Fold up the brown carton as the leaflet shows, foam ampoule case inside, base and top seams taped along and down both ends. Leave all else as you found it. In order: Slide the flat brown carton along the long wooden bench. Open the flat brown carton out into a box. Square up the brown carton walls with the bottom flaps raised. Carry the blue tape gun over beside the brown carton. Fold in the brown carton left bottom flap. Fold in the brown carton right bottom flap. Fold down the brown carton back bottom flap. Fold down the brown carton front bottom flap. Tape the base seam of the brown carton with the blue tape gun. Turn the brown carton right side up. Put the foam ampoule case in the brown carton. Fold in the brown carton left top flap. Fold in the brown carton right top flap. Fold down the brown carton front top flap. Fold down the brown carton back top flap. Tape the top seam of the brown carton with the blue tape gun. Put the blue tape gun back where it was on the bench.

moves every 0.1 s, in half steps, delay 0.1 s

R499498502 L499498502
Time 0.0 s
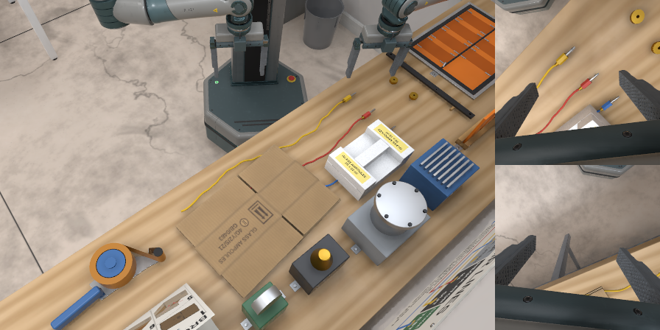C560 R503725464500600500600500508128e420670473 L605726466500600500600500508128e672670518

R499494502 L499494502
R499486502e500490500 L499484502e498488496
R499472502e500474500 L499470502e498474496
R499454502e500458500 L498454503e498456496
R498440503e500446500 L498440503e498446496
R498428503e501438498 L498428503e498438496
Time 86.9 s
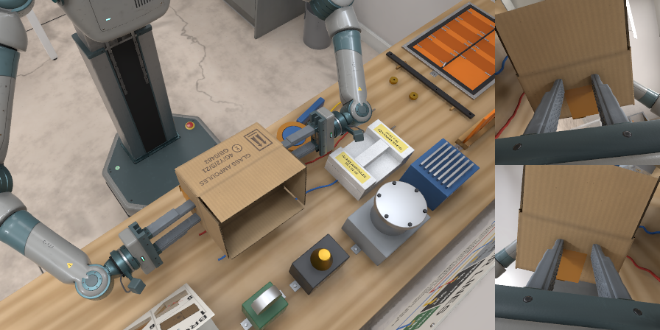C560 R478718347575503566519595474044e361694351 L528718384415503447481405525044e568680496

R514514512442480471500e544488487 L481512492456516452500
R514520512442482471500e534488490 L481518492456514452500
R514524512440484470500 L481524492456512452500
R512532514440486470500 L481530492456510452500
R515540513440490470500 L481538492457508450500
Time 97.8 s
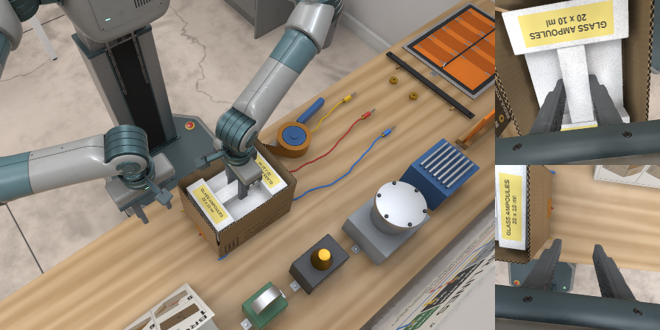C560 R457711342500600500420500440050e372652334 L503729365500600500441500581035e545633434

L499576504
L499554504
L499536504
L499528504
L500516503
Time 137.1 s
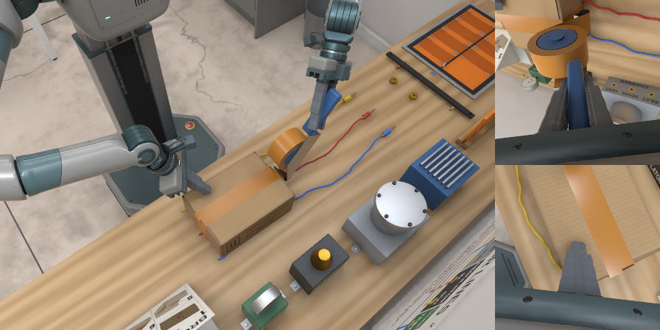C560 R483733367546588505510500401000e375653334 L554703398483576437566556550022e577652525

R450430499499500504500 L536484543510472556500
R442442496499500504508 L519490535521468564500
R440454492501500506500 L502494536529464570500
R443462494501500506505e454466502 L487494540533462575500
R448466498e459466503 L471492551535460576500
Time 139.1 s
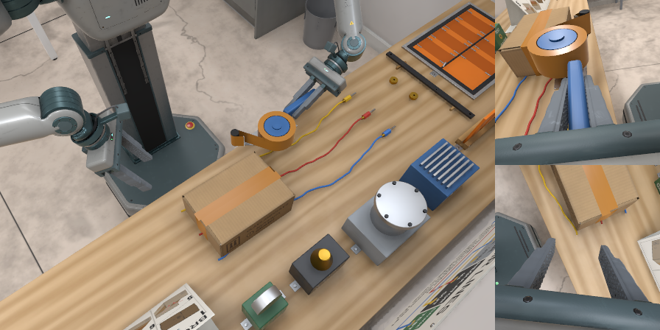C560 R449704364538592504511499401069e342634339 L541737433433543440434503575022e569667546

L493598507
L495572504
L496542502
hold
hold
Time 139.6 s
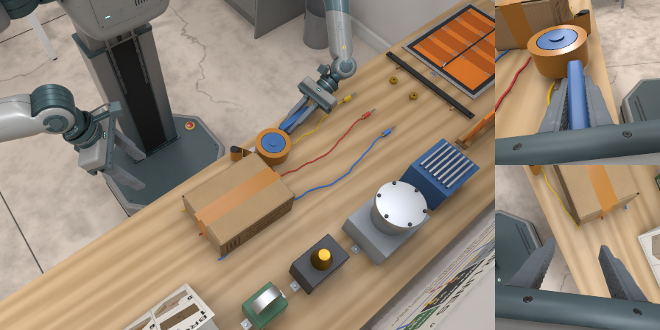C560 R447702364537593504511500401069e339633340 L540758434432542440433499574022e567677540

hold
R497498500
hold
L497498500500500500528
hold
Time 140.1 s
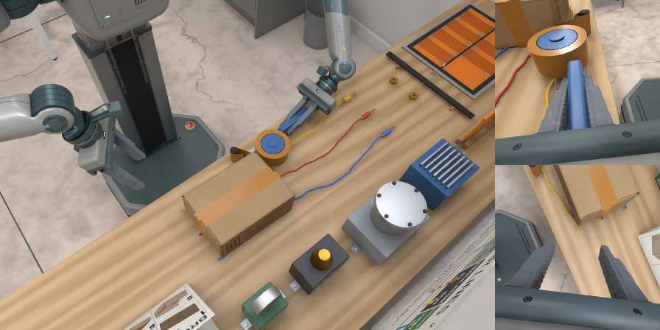C560 R447702364537593504511500401069e339633340 L540758434433542439433500574024e566678540

hold
hold
R499498502 L499492502
R504498505499500502500 L503458502
R511498512499498502500 L508418503502500497500
R532500527497494505500e565486480 L520384507505500493500
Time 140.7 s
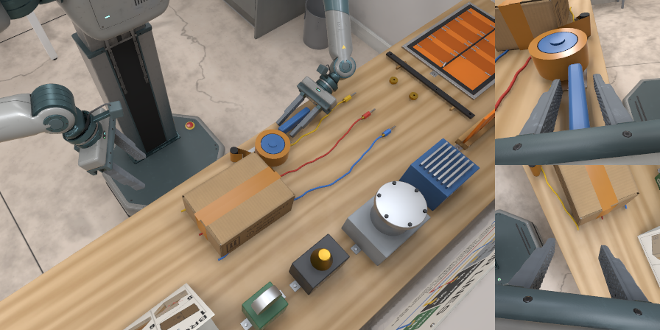C560 R447702364537593504511500401069e340633340 L540755434433542439433500574050e567677540

R555502546495490511497 L531366512507502490500
R585504567493484517500 L547358516510502485500
R608506586492478521500 L561358521515504482500
R626508599491476523497e747476486 L573364525518504478500
R635512607490474525495e763476509 L576374527521504478500
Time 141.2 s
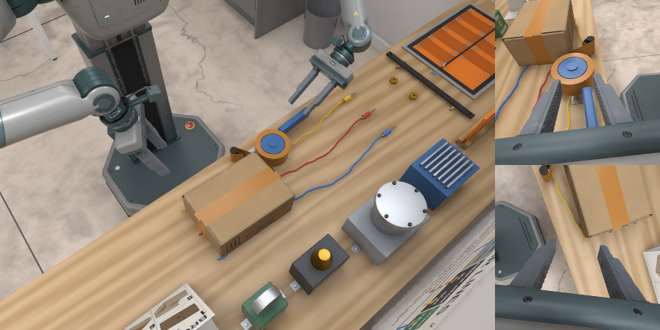C560 R462703375527596504521498402063e364630334 L549729436436553443434501575050e570660548

R635518610490474525500e758478533 L578388528521502478500
R637522611491472523497 L579402526521502478500
R635532610492472521500 L579414526519502477500e510458490
R635540607495472518500 L578422525519504477500e509460487
R633550606496474517500 L576430524519504477500
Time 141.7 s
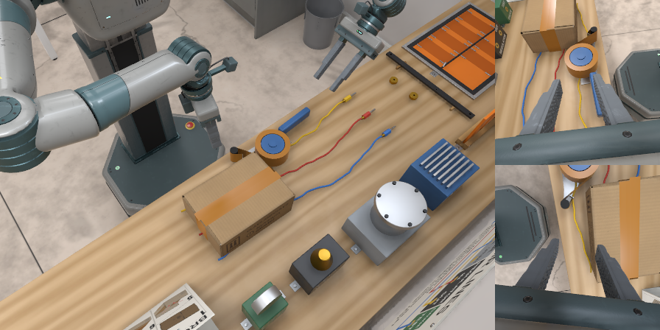C560 R490708396510600501539497408058e415626340 L565708441445569453435501576050e571647552

R632560605496474512496 L576434524519504477500
R629570601498474510500 L573438525521504478500
R628580600498474506500 L572442523518502478500
R624590595499476502500 L567446523518502478500
R622598591498476499496 L567448523517502480500
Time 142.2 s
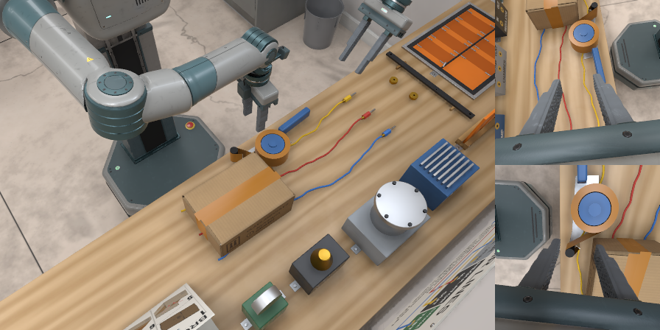C560 R517722417499600500555501417054e450635361 L581696446456582464437501578050e573641548

R619604589500478497500 L565450522517502480500
R612600584500478497500 L561452521515502482500
R581574559 L543466516512502486500
R544540531 L523480509
hold
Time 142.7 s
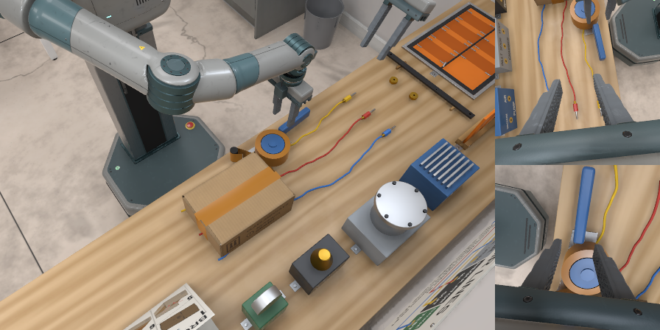C560 R538740433498600500566501425050e469650387 L593688450465590473438500579050e575637543

hold
R498500499 L496496499501500498500
hold
R499504502
R497530500
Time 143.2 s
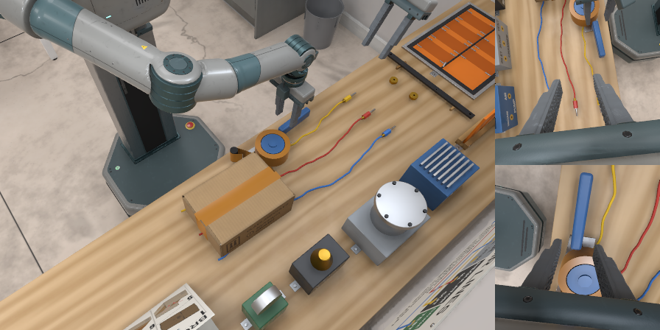C560 R540741433500600500567500425050e470651389 L594687450467591474439500579050e575637542

R496558499
R494576498
R496578499
R496572499
R497560500
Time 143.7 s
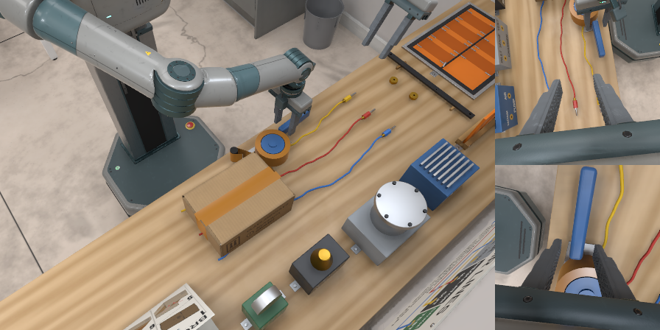C560 R539753433499600500567500425050e470658391 L594687450467591474438500579050e575637542

R497538500
hold
hold
R497500500500500500460
R497500500500500500460
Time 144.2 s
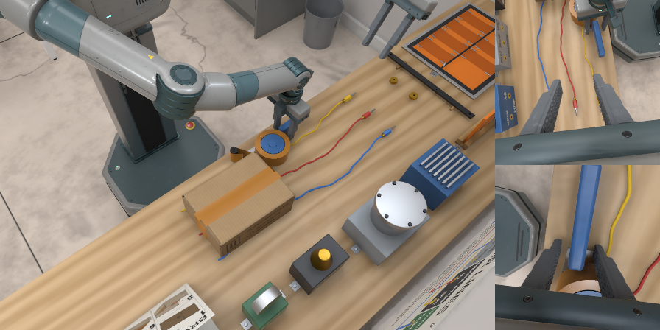C560 R539760433500600500567500425050e470663394 L594687450467591474438500579050e575637542

R497498500500500500460
R497498500501500498479
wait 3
R487478501501504498500
R472462505500508500500
R444450510498520499500
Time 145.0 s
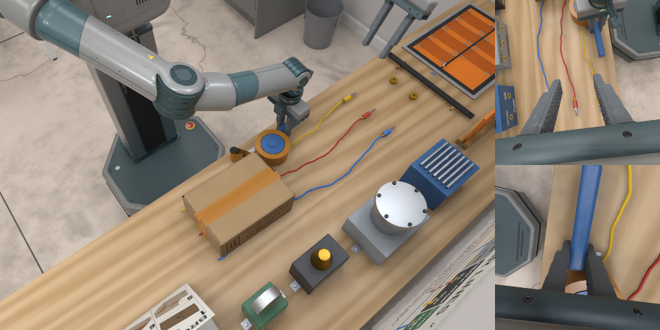C560 R539760434500600500566500425022e469663393 L594687450466591474438500579050e575637542

R415454516497530500500
R385464521499542502500
R363476524499552502500
R349486521500558503500
R343492514500562503500
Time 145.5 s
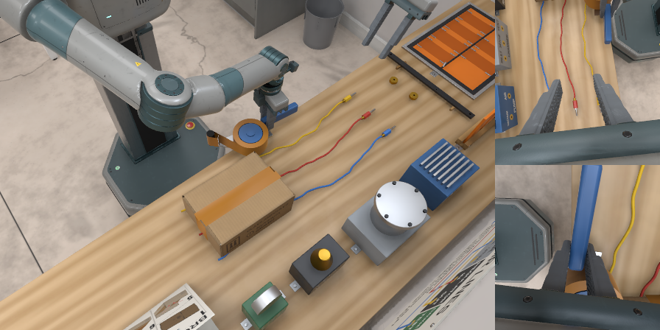C560 R523753437501600500548500412022e463658380 L594687450466591474438500579050e575637542

R343496494499568504500e442508432
R345496477499572504500
R348496452498578503500
R352496435498580503500
R358498420499582504500
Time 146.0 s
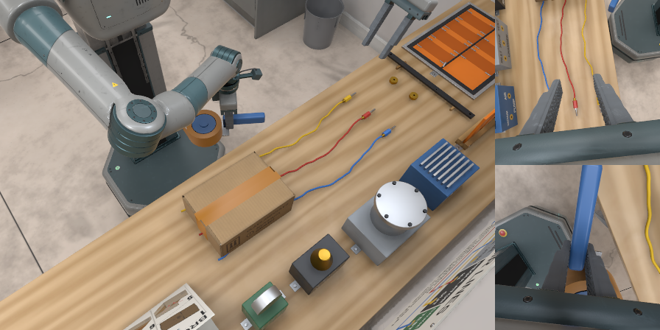C560 R493752435501600500503500400022e450660365 L594687450466591474438500579050e575637542

R362498410500582503500e369518412
R368498402500580503500e356512416
R372496397500580503500e344508422
R375496392499578504500e335502428
R380496389499576504500e327496437
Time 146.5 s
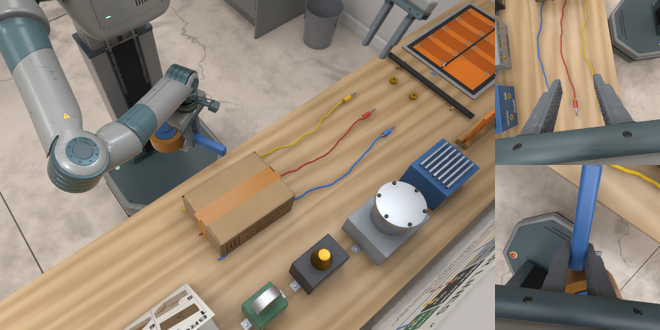C560 R466752417502600500448501414022e422664347 L594687450466591474438500579050e575637542

R384496384500576503500e320486449 L497496500
R389496380499574502500e314480459
R393496378499574502500e314474472
R397496376500572503500e317472486
R401496374500572503500e326466497
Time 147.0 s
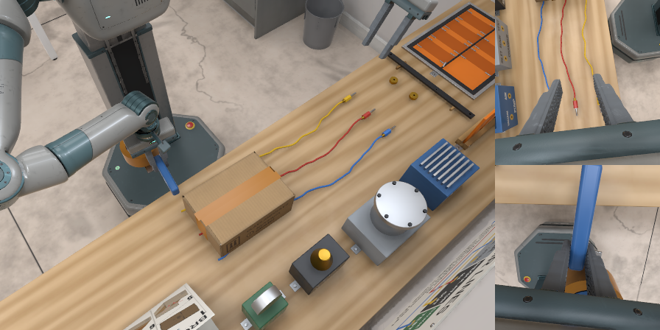C560 R444752394501600500412501453022e385662337 L594687450466591474438500579050e575637542

R404498369502572501500e332464509
R409498365500572500500e346460517
R414496361500570500500e362460523
R423494360500566503500e386462523
R432496357502564501500e411468523
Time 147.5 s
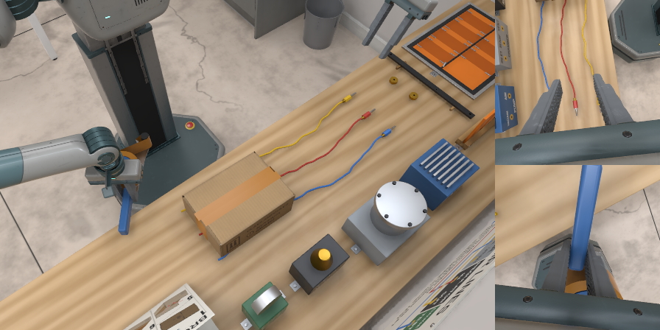C560 R425752367500600500400500501022e351655338 L594687450467591474438500579050e575637542

R448496351500562500500e439476518
R463496347500558500500e463482511
R477494345500554500500e486484502
R486494343500552500500
R489496345500550500500
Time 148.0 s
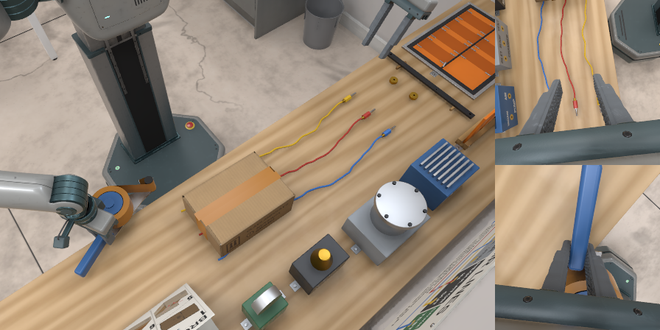C560 R415752337500600500410500543022e338650341 L594687450467591474438500579050e575637542

R492502355498546499500
R494512376498540499500
R495524403498532499500
R497534439500520500500
R497538466500512500500
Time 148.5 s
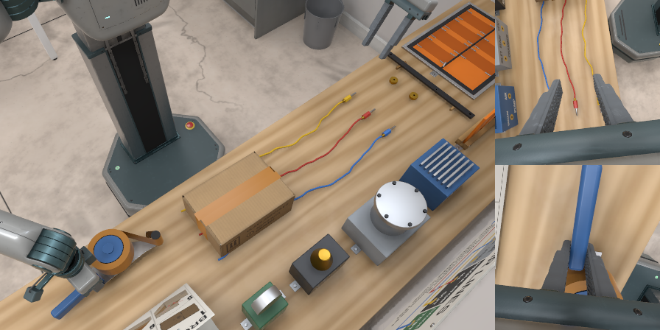C560 R414754309500600500427500568022e342651340 L594687450467591474438500579050e575637542

R498528486
hold
hold
hold
R499498502
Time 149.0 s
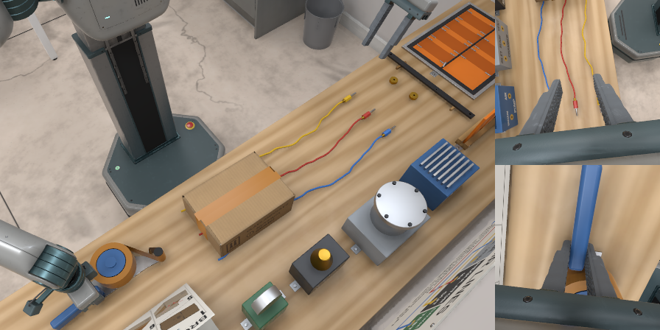C560 R413760305500600500431500572022e345654339 L594687450467591474438500579050e575637542

hold
R499500502500500500528
hold
hold
hold
R499494502
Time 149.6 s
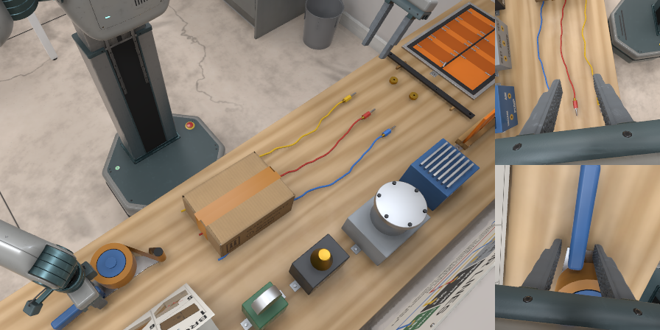C560 R414760305500600500431500572050e345654339 L594687450467591474438500579050e575637542

R499468502
R499436502e490466498
R497410500
R499396502500500500510
R499388502
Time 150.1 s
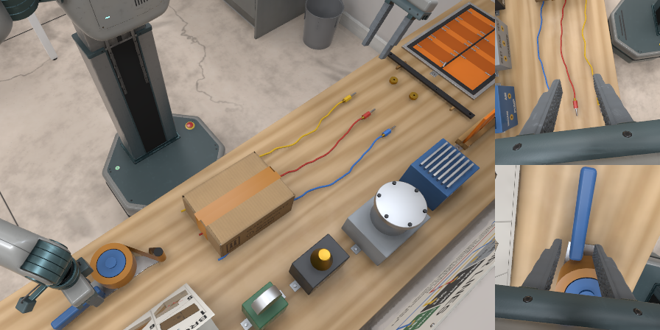C560 R413750305500600499431500572051e343650339 L594687450467591474438500579050e575637542

R499384502500500500510
R498380503
R498382503
R498412503
R499450502
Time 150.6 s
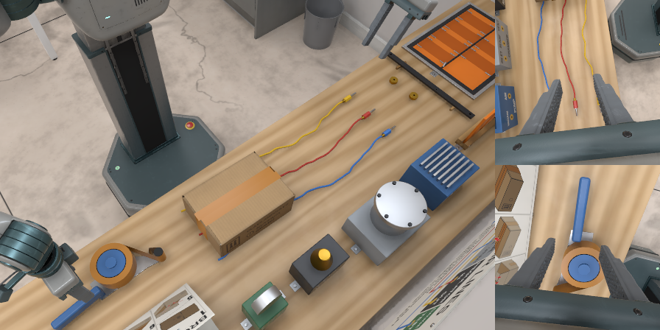C560 R414727305500600499431501572070e338641340 L594687450467591474438500579050e575637542

hold
hold
hold
hold
hold
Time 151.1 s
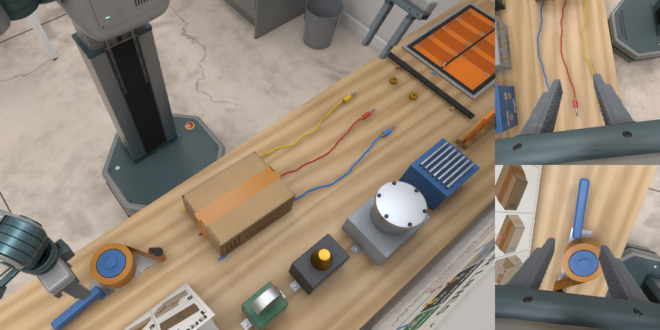C560 R414723305500600499431500572070e338639340 L594687450467591474438500579050e575637542

hold
hold
hold
hold
hold
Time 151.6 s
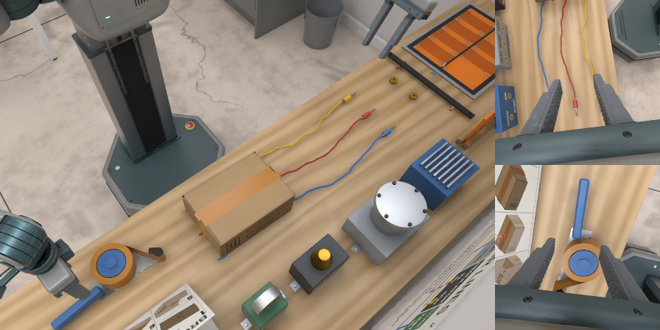C560 R414723305500600499431500572070e338639340 L594687450467591474438500579050e575637542

done
